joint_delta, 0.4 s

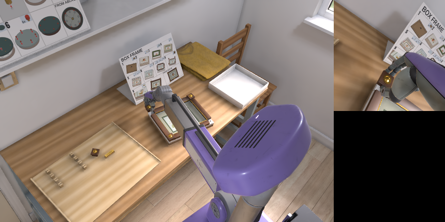R joints 15 82 209 8 -45 -13, 824 -165 97, 0 1 -100, 100 -9 0, 33, tips 15 23 122, 24 71 123, 6 71 123, -8 28 64, -16 31 56. Torso joints 697. Base. Camera -173 553 1390, 52 -44 -73, -60 -80 6

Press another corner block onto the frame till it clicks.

R511485505498516497485t501516496i498493499m500490497r500500499l501500501 B500500500
